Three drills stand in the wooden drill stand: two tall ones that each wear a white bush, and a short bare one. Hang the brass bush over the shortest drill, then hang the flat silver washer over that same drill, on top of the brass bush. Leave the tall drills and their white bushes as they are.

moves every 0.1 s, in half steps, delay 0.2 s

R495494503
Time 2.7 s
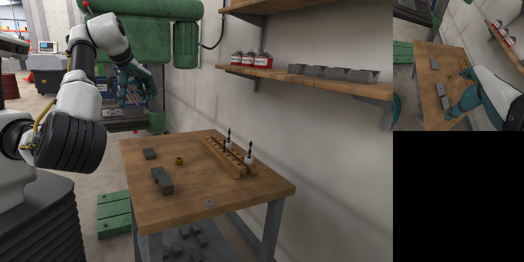C520 R452538428500600500538500593096t515488623i521606624m504606625r487607622l472604602e447538341

hold
Ri501500500r500489501l500498501
Ri502500500m501500500r500458494l502476507
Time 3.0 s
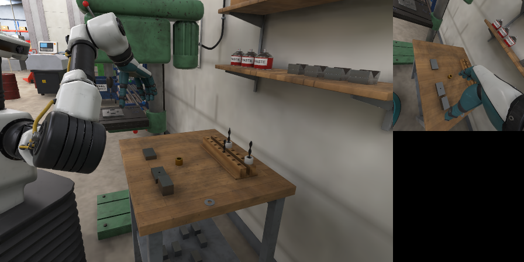C520 R452538428500600500538500593096t515488623i521606624m504606625r487607622l472604602e446538341

R498496502i502500500m502500500r502437467l506446496
Rm502500500r503449447l507439468
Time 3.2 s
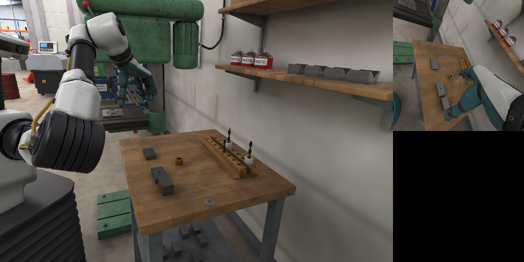C520 R452538428500600500538500593096t515488623i522605624m504606625r487600622l472602603e446538341

Rr502476456l505461455
Rl501489465
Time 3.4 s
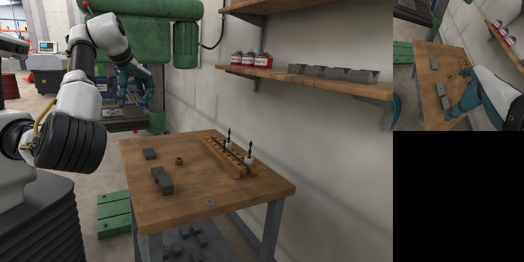C520 R452538428500600500538500593096t515488623i523605624m505606625r488550603l476563606e447538341

Rr500500496l500501484
R495494503r500500498l500501494
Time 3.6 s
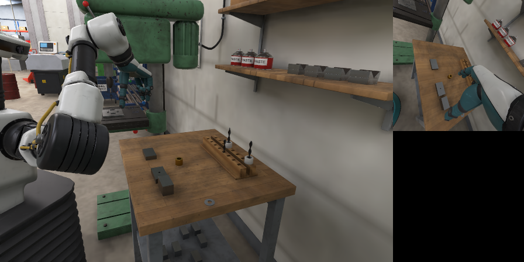C520 R452538428500600500538500593096t515488623i523606624m506606625r490539572l479538570e447539342

R496490501r500501496l501500497e504498503
R496480501e504490501
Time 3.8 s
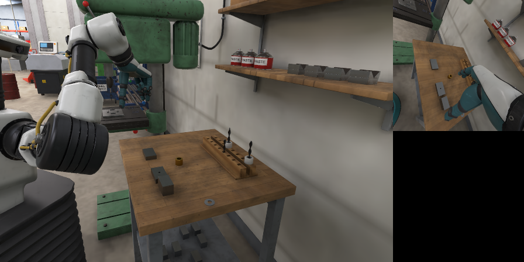C520 R452538428500600500538500593096t515488623i523606624m506606625r490539570l478539562e447539342

R496466499r500500498e506478499
R494454499r500500499e507464497
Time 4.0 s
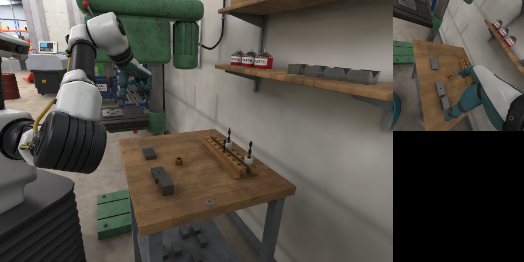C520 R452538428500600500538500593096t515488623i523606624m506606625r490540567l479539560e447538341

R494444501e495444491
R493436503500500498500e476422482
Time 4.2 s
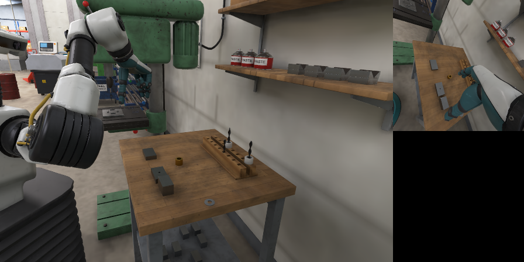C520 R452534428500600500538500593096t515488623i523606624m506606625r490540567l479539560e446535341

R495436503e474420484
R495442503e491440493
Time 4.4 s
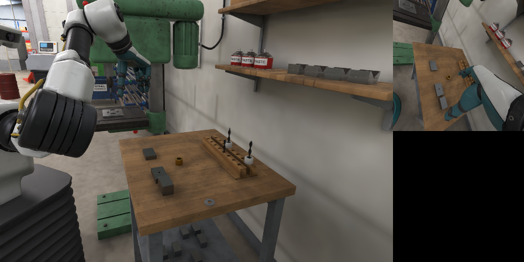C520 R452529427500600501538499593096t515488623i523606624m506606625r490540566l479539560e444528339

R497450506e510458500
R499448506e506454499
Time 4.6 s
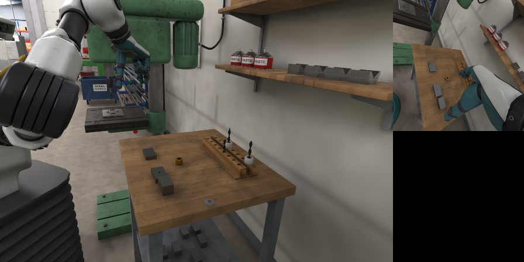C520 R452522427501600501538499593096t515488623i523606624m506606625r490540566l479539560e440518337

R499450506e506454499
R497450506e506454499
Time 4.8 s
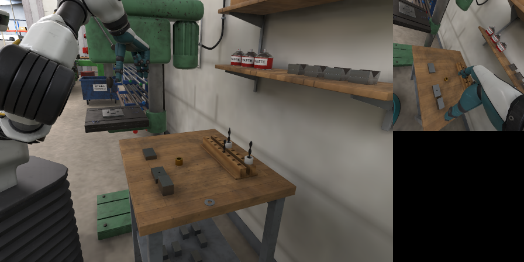C520 R452518427501600501538499593096t515488623i523606624m506606625r490540566l479539560e439513336

R495454505e512462502
R495452505e506456499
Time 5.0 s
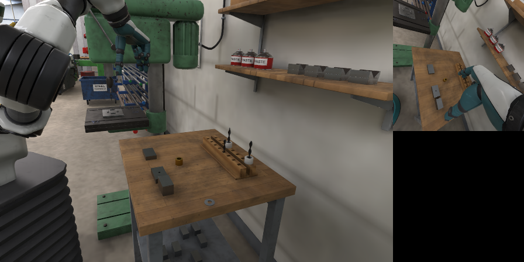C520 R452513427501600501538499593096t515488623i523606624m506606625r490540566l479539560e439506335

R497450506e506456499
R499450506e506454501
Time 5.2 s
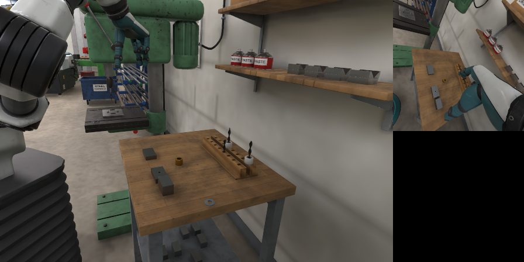C520 R452508427501600501538499593096t515488623i523606624m506606625r490540566l479539560e438501335

R499454506e512462502
R497458508e514464502
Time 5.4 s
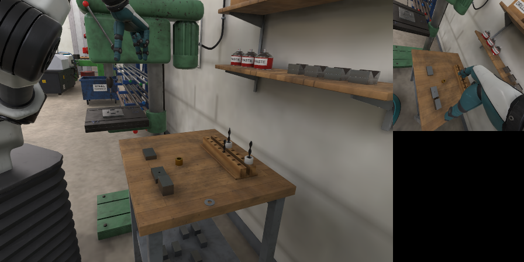C520 R452504428501600501538499593096t515488623i523606624m506606625r490540566l479539560e438495334

R497462508500500502500e527480508
R497472508e544502515
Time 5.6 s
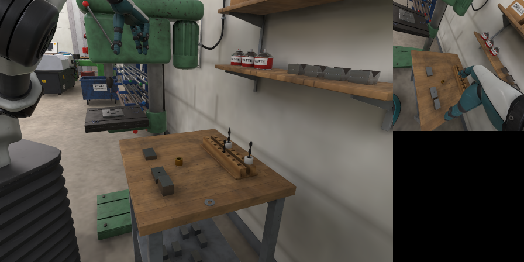C520 R452499428501600501538499593096t515488623i523606624m506606625r490540566l479539560e437490334

Re536512514
R499494506
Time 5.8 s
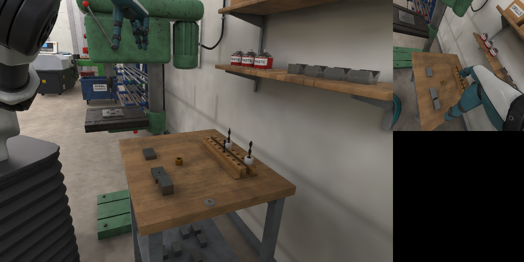C520 R452496428500600501538499593096t515488623i523606624m506606625r490540566l479539560e438486334

hold
hold
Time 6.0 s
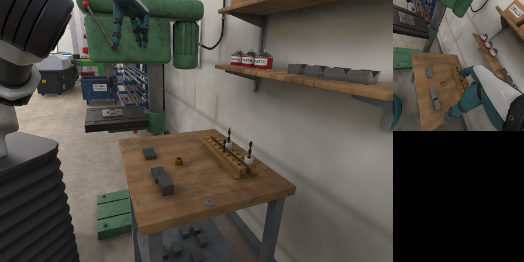C520 R452495428500600501538499593096t515488623i523606624m506606625r490540566l479539560e443487336

hold
hold
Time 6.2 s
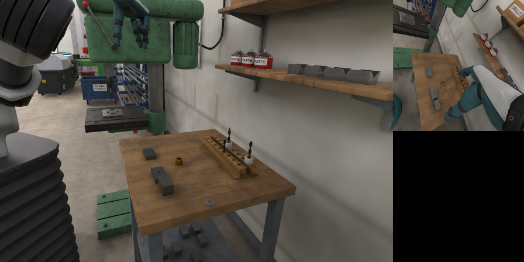C520 R452496428500600501538499593096t515488623i523606624m506606625r490540566l479539560e442487336

R499496506
R502498510
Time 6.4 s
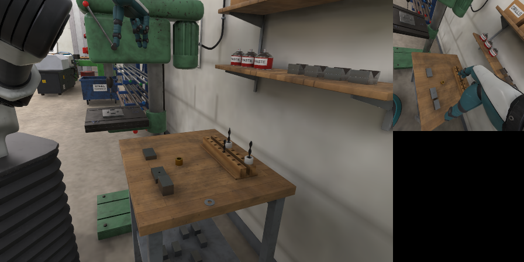C520 R452495428500600501538499593096t515488623i523606624m506606625r490540566l479539560e442487335

R508502517498498498500
R514508526
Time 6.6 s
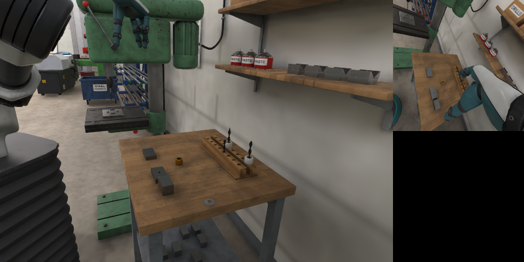C520 R452496428500600501538499593096t515488623i523606624m506606625r490540566l479539560e442487336

R521516537498496498500
R529526549499496496500
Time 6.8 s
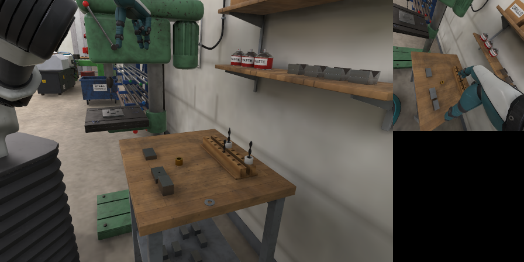C520 R454497430501600500537500593096t515488623i523606624m506606625r490540566l479539560e443487336

R536534556499496496500
R537542562499496496500
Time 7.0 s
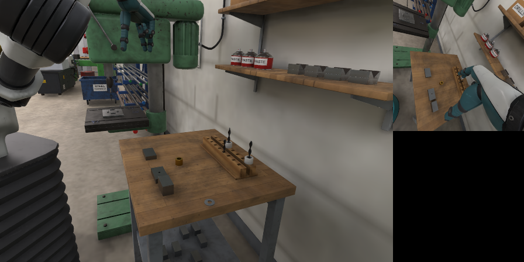C520 R456499433501600500536500593096t515488623i523606624m506606625r490540566l479539560e447489339

R536552568499496496500
R536560572501496496500
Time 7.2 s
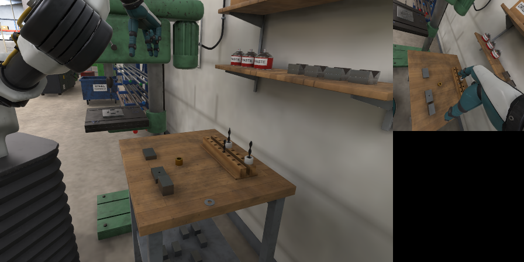C520 R461503438502600499534500594096t515488623i523606624m506606625r490540566l479539560e452492344

R533570574502496498500
R532576572
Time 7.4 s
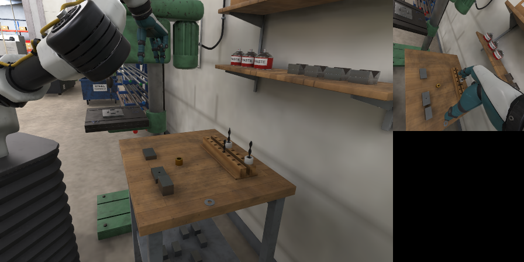C520 R465510445504600498533500594096t515488623i523606624m506606625r490540566l479539560e457496349

R528584569e532590557
R521586562502502500500e522590554
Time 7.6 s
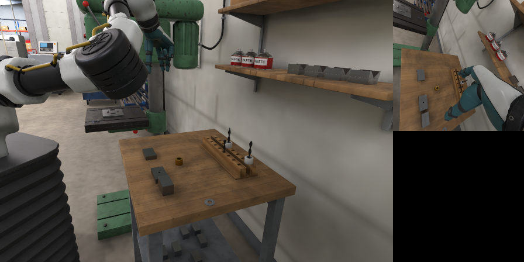C520 R469517452503600499532500595096t515488623i523606624m506606625r490540566l479539560e463505357

R514588555e515598551
R509586546502504502500e504592543
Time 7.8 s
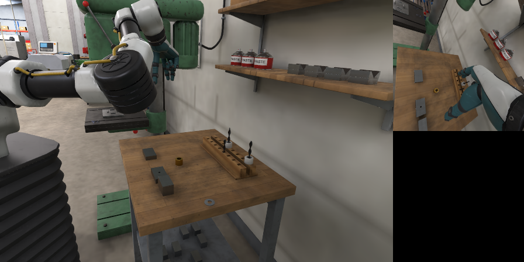C520 R472527458503600499532499595096t515488623i523606624m506606625r490540566l479539560e466514362

R506582539502504502500
R503574531502506502500
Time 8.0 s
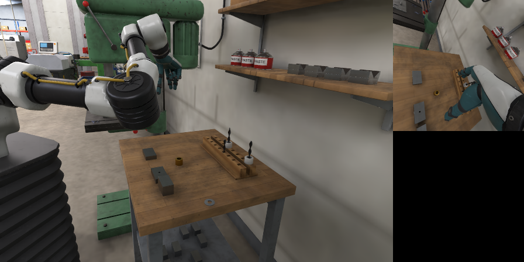C520 R474536463502600500532499595096t515488623i523606624m506606625r490540566l479539560e468524368

R500566524500506500500
R497554518500504500500
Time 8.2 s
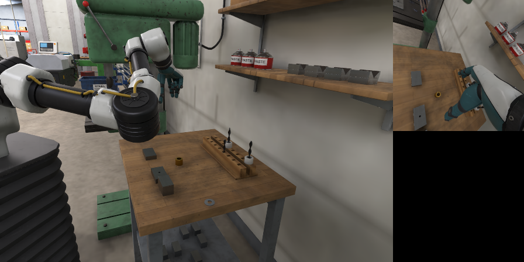C520 R475545467501600501534499594096t515488623i523606624m506606625r490540566l479539560e468533371

R496540514500504502500
R497524508
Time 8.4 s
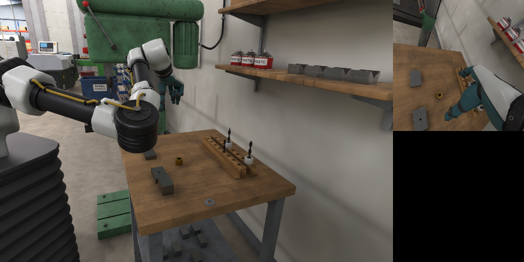C520 R475552469500600501536499593096t515488623i523606624m506606625r490540566l479539560e467540374

R497510506
hold
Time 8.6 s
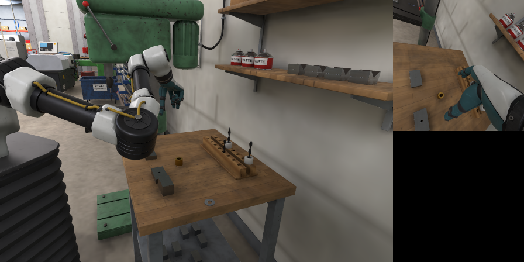C520 R475556469499600501537500593096t515488623i523606624m506606625r490540566l479539560e466545375

R498496502
hold
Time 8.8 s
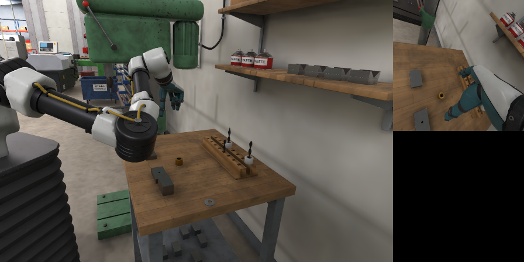C520 R475557470499600501538500593096t515488623i523606624m506606625r490540566l479539560e465548376

hold
hold
